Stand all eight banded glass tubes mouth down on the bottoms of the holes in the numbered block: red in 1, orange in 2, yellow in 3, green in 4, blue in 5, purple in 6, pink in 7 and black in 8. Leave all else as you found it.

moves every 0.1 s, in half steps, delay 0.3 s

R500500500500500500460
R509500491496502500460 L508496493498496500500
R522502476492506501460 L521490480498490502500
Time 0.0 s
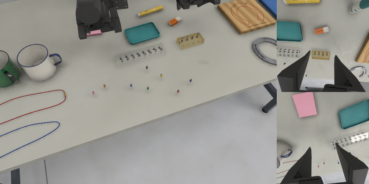C559 R466626387501600501599499514075 L546626415500600501599500513075

R543502457484510501471 L541486463496482502500
R566500439478516502500 L566486445496472502500
R585500428472520502500 L583484436496466502500
R595500423470522502500 L595486433496464502500
R597502423470522502500 L594486441496464502500
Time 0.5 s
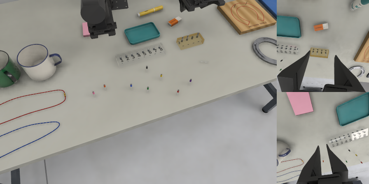C559 R471626383500600496600500510022 L550626411500600501598500520075

R597502423470524502500 L589486451496468502500
R597502423470524502500 L574488464496474502500
R598500421470524502500 L556490476498482502500
R598500421470522502500 L535492485498490502500
R597502423470522502500
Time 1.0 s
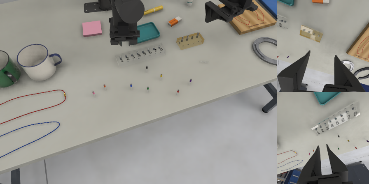C559 R490627368496597476600502493022 L568624398499600499590501544075

R599508424470522502500
R597518425470522502500
R599532424470522502500
R597548427470522502500
R587556435472520502500
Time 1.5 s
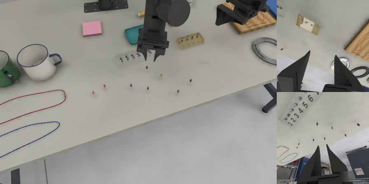C559 R510627352489589457597500476022 L574624395499600499587501550075

R572556447476518502500
R553544460482514501500
R538532471
R521516482494504500500
R507502491
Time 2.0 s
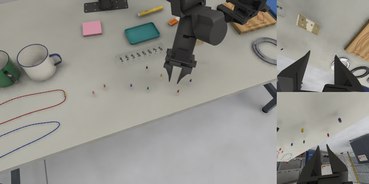C559 R528637338480579443592496462022 L574624395499600499587501550075

R498496498
hold
hold
R504530506502500502500
R507556510506500502500
R507568510506502502500
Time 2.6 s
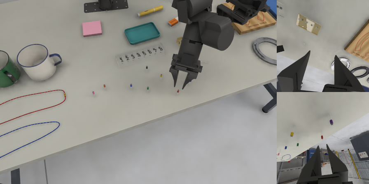C559 R530638336479577440591494460022 L574624395499600499587501550075

R507562510506502502494
R507550508
hold
R500514502500500500500
R498494498498500498500
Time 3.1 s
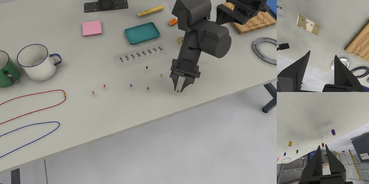C559 R531645336478578442591495459016 L574624395499600499587501550075

R498490498
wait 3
R502478498496500498500
R502470496496500496500
hold
hold
R504482498496500498500
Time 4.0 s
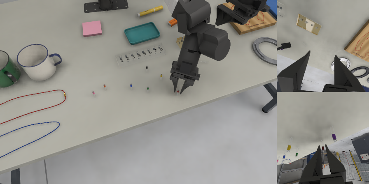C559 R531646336478578442591495459016 L574624395499600499587501550075

R502488498498500498500
R500488496
R502488498
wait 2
R502478498496500498500
R502468498494500496500
R500468496
hold
R500488498498500498500
R500496500500500500500
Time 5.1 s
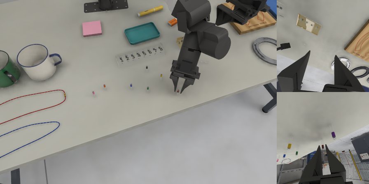C559 R531645336478578441591494459016 L574624395499600499587501550075

R500496500
R498496498
hold
hold
R500496498500500500490
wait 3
R498476500498498498497
R492442503496496498500
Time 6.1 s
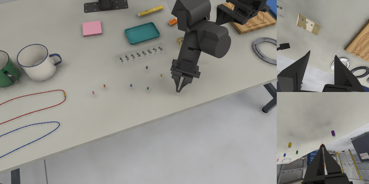C559 R531645336478578441591494458005 L574624395499600499587501550075

R481416513498494498500
R464406531500490500506
R453420538500486500500
R447448542500484500500
R445476542498482498500
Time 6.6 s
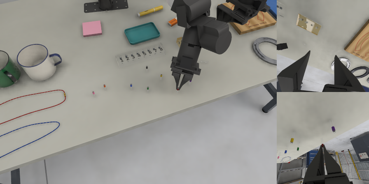C559 R530640337479578441591494460005 L574624395499600499587501550075

R441494544498480500500
R436500551498476500500
R430500555498474500500
R422498562498472500500
R415498566498470500500
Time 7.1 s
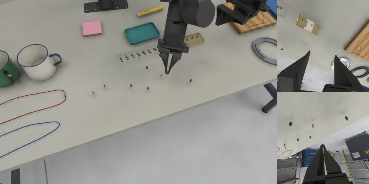C559 R519630345486577438596494471005 L574624395499600499587501550075

R409500571498468500500
R405502575498468502500
R407510575498468502500
R411520571498468502500
R422528562498472500500
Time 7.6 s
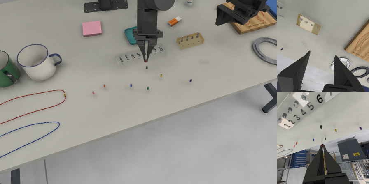C559 R502631358498577436599495491005 L574624395499600499587501550075

R438530551498478500500
R459526537498484500500
R476518522
R487510511
hold
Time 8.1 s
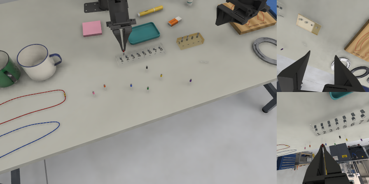C559 R484635372510577437599497512005 L574624395499600499587501550075

R498500500
R500498498
R502496496
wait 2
R502502494500502498500
R503506490500504496500
R505506490
hold
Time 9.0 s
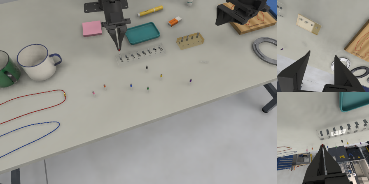C559 R481637375512577437599497516005 L574624395499600499587501550075

R502500496
R500498498500500500500
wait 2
R500506498502500500500
R500514500504500502500
R500516500506500502500
R498516500
R500512498
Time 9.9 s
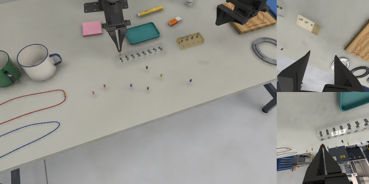C559 R482638374512577437599496514005 L574624395499600499587501550075

R500512496
hold
R500504496500500500500
hold
hold
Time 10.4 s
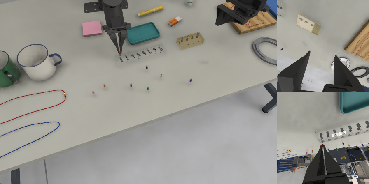C559 R482641374512578439599497514005 L574624395499600499587501550075

R500506498502500500500
R498512500504500502500
R498516498
R500516496
R500516496504500500500
R500518496504500502510
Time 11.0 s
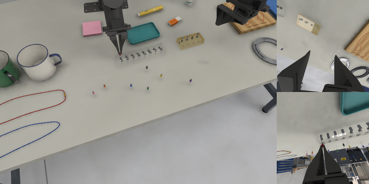C559 R482642374511579440599497514005 L574624395499600499587501550075

hold
hold
R498504498
hold
hold
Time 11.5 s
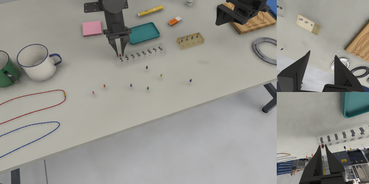C559 R482645374511581442599497514015 L574624395499600499587501550075

hold
R500472496498500500507
R497448492498502498500
R493450484502512498500
R490470477506524498500
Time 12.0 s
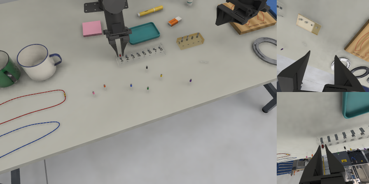C559 R482645374511581442599497514015 L574624395499600499587501550075

R490488473512536497500
R490498469514544497500
R490502469516548497500
R488502467514550499500
R487502465512550499500
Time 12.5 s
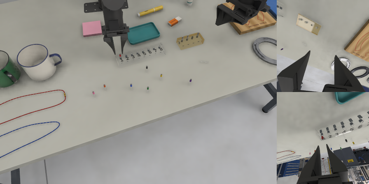C559 R481639371504583445600495500022 L574624395499600499587501550075

R487500463510550501500
R487500463508550501500
R485500463506552502500
R483502461502552504500
R481502461500552504500
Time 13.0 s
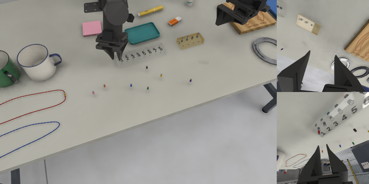C559 R479639364487588454594495465022 L574624395499600499587501550075

R479502461498550506500
R479502461498550506500
R477504460497550508500
R477504460495550508500
R475506460493550509500
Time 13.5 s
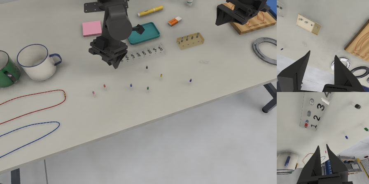C559 R476639356470588463574497433022 L574624395499600499587501550075

R475508462493550509500
R475510462493550511500
R475510464493548511500
R479506465493546509500
R486502471492540507500
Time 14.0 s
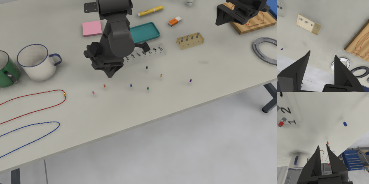C559 R472640348454584473546496411022 L574624395499600499587501550075

R490502479494528504500
hold
hold
hold
R488526499502504504500
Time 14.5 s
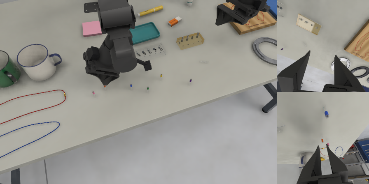C559 R469641342444581483519492402022 L574624395499600499587501550075

R482548499505506508494
R482554501
R486542505
R496516502502500502500
R502496498500498500500
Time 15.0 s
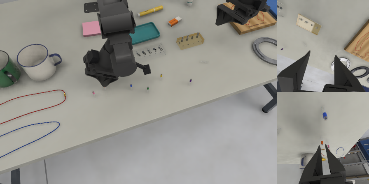C559 R468644342442580484517493402016 L574624395499600499587501550075

R502494498
R500494496498500498500
hold
hold
R502494496498500500490
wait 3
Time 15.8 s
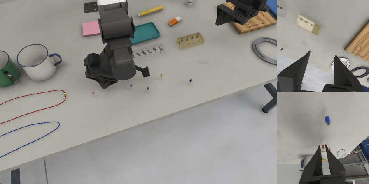C559 R468646342442580485518494402016 L574624395499600499587501550075

R502488498498498498500
R504460502498492500497
R511428507496484500500
R513410517496474500500
R520412523496464498506
R520438533498458500500
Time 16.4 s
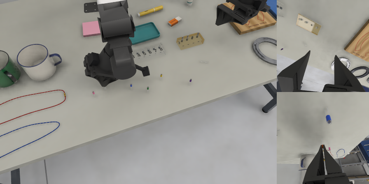C559 R468644343442580484520495402005 L574624395499600499587501550075

R521468537500456500500
R521490537500456500500
R521498535500456500500
R522498532500454500500
R522496532498454500500
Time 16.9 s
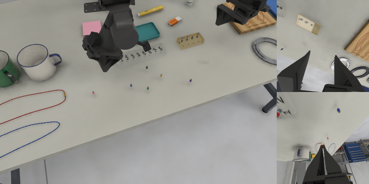C559 R471631348449580468545494411005 L574624395499600499587501550075

R522496532498454500500
R522496532498454500500
R522498532498454500500
R523498534498454500500
R523498536498454500500
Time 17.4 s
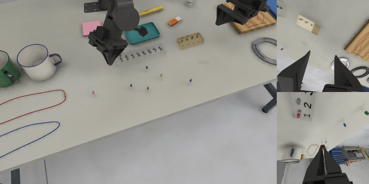C559 R475632355461579454571495430005 L574624395499600499587501550075

R523498534498454500500
R523498534498454500500
R521498535498454500500
R521498535498454500500
R521498535496454500500
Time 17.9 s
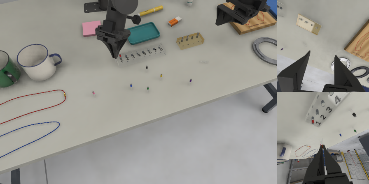C559 R480632362477579443590495457005 L574624395499600499587501550075

R523500534496454500500
R521504535496454500500
R521514535498456502500
R521526535498456502500
R518532531498460500500
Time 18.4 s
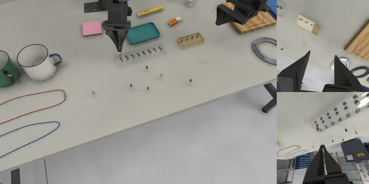C559 R483632369497579438599496489005 L574624395499600499587501550075

R516530527498464500500
R513522519498474500500
R509514511496482500500
hold
hold
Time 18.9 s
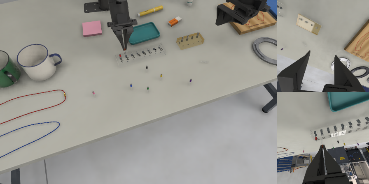C559 R487638375514579440598497518005 L574624395499600499587501550075

R502498500498498498500
R500496498500500498500
R500494498
hold
R500494498498500500500
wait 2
R500504498502500500500
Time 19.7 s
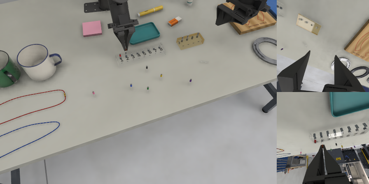C559 R487639376516578440597497522005 L574624395499600499587501550075

R500510500504500502500
R500514500
R500514500504500502500
R502510498
R500508494
hold
R502502494
R504498494498500500500
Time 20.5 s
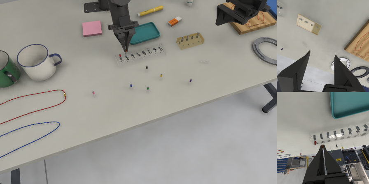C559 R487641376516580441597497523005 L574624395499600499587501550075

hold
R502498494
R500504496502500500500
R498510498504500502500
R502514498
R502514494
R502514494502500502500
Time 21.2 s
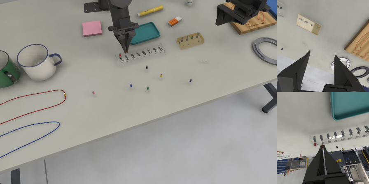C559 R487642376515580442597498522005 L574624395499600499587501550075

R502514496502500502510
hold
R500506496502500500500
hold
hold
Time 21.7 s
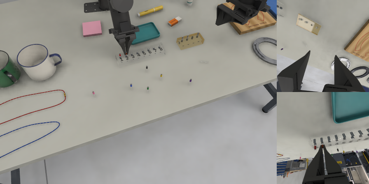C559 R487645376515582444597498522015 L574624395499600499587501550075

hold
R502474494498500500507
R503448490494502498500
R507434485498510498500
R515438483506520498500
R526454476512530497500
R536476469516538497500
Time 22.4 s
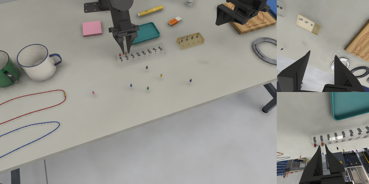C559 R488642376514582444598498522015 L574624395499600499587501550075

R538496467518544499500
R538504467518548503500
R542504465514550503500
R544502465508548505500
R546502465504548506500
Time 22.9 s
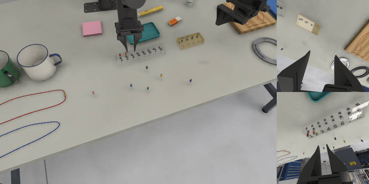C559 R493635370503587450600495497022 L574624395499600499587501550075

R546502465502548506500
R546504465498550506500
R546504467494550506500
R546510471491548509500
R546516471489546509500
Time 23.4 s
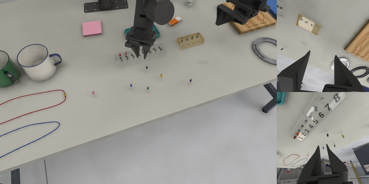C559 R502635362484589457592498461022 L574624395499600499587501550075

R546524469487546509500
R548528466484546507500
R547530464482542505500
R542528469482536503500
R523514482490524503500
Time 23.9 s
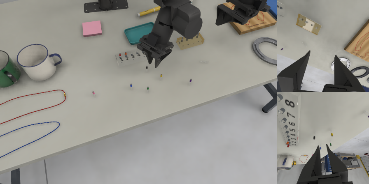C559 R512638356465584460572497431022 L574624395499600499587501550075

R506502496
R498498502
R500500502
R500500500500502502500
hold
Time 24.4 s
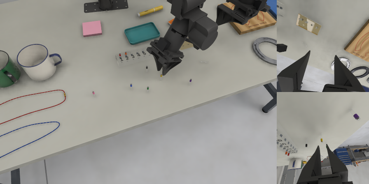C559 R517641352456581461557492418022 L574624395499600499587501550075

hold
R502528500500500504500
R502552504503500508494
R500558504
R498544506
R498516502500500502500
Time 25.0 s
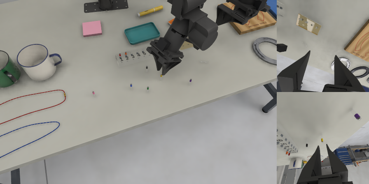C559 R518642352455581462557493418022 L574624395499600499587501550075

R500494498498500498500
R500490498
hold
hold
R502484498496500498500
R502476496496500496500
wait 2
R502488498498500498500
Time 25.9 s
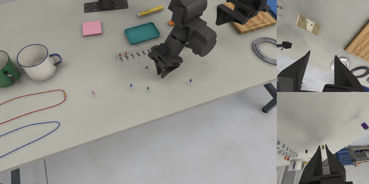C559 R518646352454580462557494418016 L574624395499600499587501550075

R502494500498500500500
R502496500
hold
hold
R500496500500500500490
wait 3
R496480502500498500500
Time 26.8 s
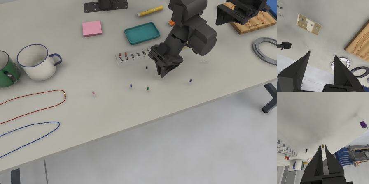C559 R517646352454580462556494418005 L574624395499600499587502550075

R487454509500492502500
R481426515500482502500
R479408520496472498500
R474416526496462496500
R470446528498458496500
R466476533498456500500
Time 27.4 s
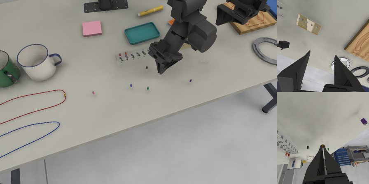C559 R516641353455580461560495420005 L574624395499600499587502550075

R466496535498454502500
R467500537498454502500
R466498535498452500500
R466496533498454500500
R468498534498454500500
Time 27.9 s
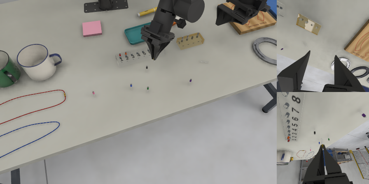C559 R510631359469580448581494442005 L574624395499600499587502550075

R468500534498454500500
R467502537498454500500
R466500535498454500500
R468500534498454500500
R468508534498454500500
